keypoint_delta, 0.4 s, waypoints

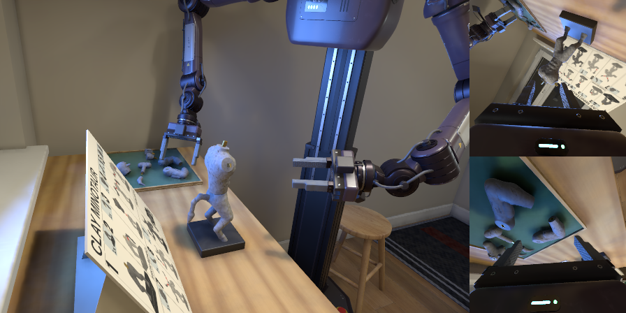R -162 409 1003, -13 86 -49, 96 -1 -26, 107. L 164 274 643, -98 11 18, -11 46 -88, 51. Base. Camera 474, 3 36 93, 100 -8 0

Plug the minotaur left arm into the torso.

R500506496498499500498501500 L480506526503505495498501493 B500500500
